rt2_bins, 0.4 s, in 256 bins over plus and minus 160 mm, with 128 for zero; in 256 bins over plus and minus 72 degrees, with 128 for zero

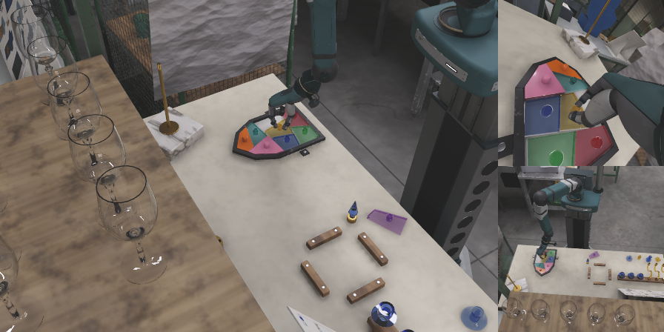R 462 -198 35, 8 9 -99, 79 -61 1, 6, tips 17 31 124, 16 59 126, 6 45 63. Camera 989 911 1151, -24 -64 -73, -93 37 -1

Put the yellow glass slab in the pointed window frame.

0 129 128 129 126 130 132 255 128 128 128 128 128 128 128 128 128
